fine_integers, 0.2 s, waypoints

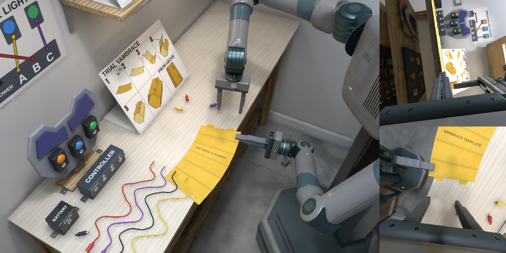R 433 -328 53, 0 0 -100, 89 -47 0, 79. L 432 -207 1, 87 -49 0, 0 0 100, 0. Base. Camera 832 626 1090, -15 -65 -75, -97 23 0
43350,-32785,5288,-26887,-16238,47,7900,43208,-20681,69,14066,8184,8215,22,0,0,0

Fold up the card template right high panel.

43342,-32866,4677,-26884,-16238,44,7900,40070,-23900,68,14107,8121,8148,0,6,9,3
